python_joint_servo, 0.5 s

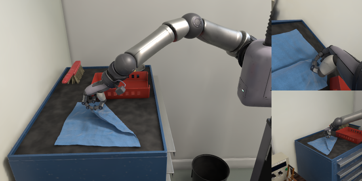R joints 119 -12 40 57 -74 -39 66, 651 125 1004, 13 3 -99, 99 7 13, 0, tips 14 30 91, 16 42 92, 6 38 54, -9 36 48. Torso joints 762. Camera 417 793 1438, 11 -88 -47, -99 -11 -2
arm.servo_j([2.080, -0.213, 0.694, 0.992, -1.284, -0.687, 1.157])
arm.gripper.move(0.000)
arm.move_thumb(0.014, 0.030, 0.091)
arm.move_index(0.016, 0.042, 0.092)
arm.move_middle(0.006, 0.038, 0.054)
arm.move_ring(-0.009, 0.036, 0.048)
torso.move(0.762)

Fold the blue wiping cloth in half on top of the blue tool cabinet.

arm.servo_j([1.955, -0.088, 0.720, 0.832, -1.317, -0.612, 0.966])
arm.move_thumb(0.015, 0.035, 0.089)
arm.move_index(0.017, 0.037, 0.089)
arm.move_ring(-0.009, 0.035, 0.049)
torso.move(0.763)
